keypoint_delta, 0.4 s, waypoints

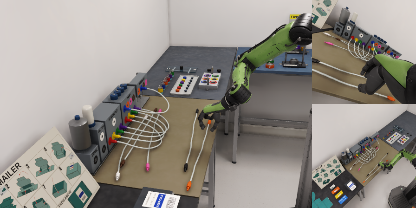R 189 764 1319, -16 99 1, -88 -15 45, 27, tips 15 26 124, 24 67 125, 6 68 125, -10 40 66. Base. Camera 1720, -3 43 90, 100 6 0

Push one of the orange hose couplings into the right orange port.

R501499499496500502504501498t500500500i500500500m500500501r500500499 B606506571
